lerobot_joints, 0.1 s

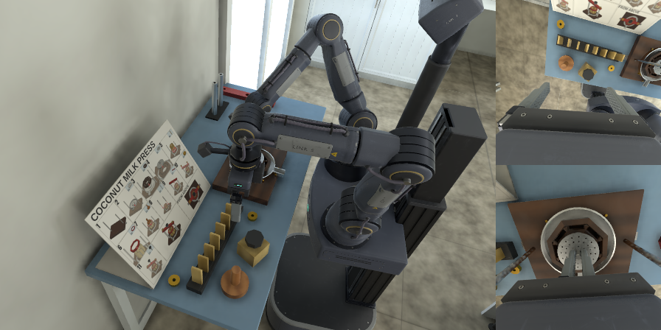R joints -12 33 14 110 -33 52 56, 404 -79 90, -1 0 -100, -14 -99 0, 11. L joints 1 1 1 87 -20 92 -1, 379 321 330, 0 0 -100, 0 -100 0, 110. Torso joints 477. Base. Camera 303 865 1005, 9 -69 -72, -98 -19 7
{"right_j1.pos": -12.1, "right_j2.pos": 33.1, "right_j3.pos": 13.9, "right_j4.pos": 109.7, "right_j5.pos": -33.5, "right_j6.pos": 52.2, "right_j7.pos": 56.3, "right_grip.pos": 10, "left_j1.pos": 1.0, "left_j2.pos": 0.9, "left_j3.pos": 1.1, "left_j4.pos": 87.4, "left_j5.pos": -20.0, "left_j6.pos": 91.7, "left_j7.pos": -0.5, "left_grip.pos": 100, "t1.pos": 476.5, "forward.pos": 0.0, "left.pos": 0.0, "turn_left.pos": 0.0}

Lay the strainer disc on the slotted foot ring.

{"right_j1.pos": -12.0, "right_j2.pos": 33.8, "right_j3.pos": 13.6, "right_j4.pos": 109.9, "right_j5.pos": -34.0, "right_j6.pos": 51.4, "right_j7.pos": 56.2, "right_grip.pos": 0, "left_j1.pos": 1.0, "left_j2.pos": 0.9, "left_j3.pos": 1.1, "left_j4.pos": 87.4, "left_j5.pos": -20.0, "left_j6.pos": 91.7, "left_j7.pos": -0.5, "left_grip.pos": 100, "t1.pos": 476.6, "forward.pos": 0.0, "left.pos": -0.2, "turn_left.pos": 0.0}
